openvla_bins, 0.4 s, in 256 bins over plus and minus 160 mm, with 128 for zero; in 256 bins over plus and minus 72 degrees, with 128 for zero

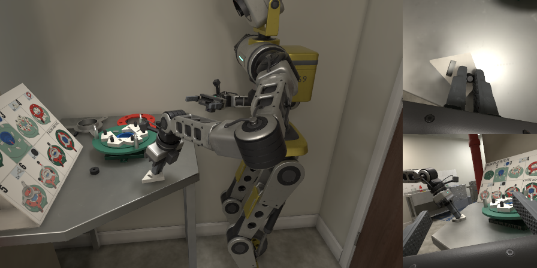R -8 -130 1120, -58 13 -81, -80 -30 52, 110. L -140 112 871, -33 70 64, 63 -35 70, 10. Base. Camera 514, -1 -90 -44

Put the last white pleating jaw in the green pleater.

128 128 128 128 128 128 255 117 73 116 128 115 121 1 128 128 128
